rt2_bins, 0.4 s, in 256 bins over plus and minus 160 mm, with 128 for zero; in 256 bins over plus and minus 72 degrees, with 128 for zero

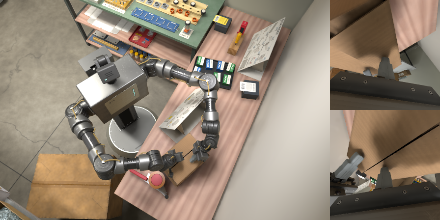R 572 86 1000, -5 56 -83, -48 -74 -47, 0. L 644 123 1001, 4 -59 -80, 83 -42 36, 0. Base. Camera 753 -125 2342, -32 22 -92, 60 80 -2

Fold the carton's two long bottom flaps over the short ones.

0 118 117 148 128 128 128 255 138 138 148 128 128 128 255 128 128 128
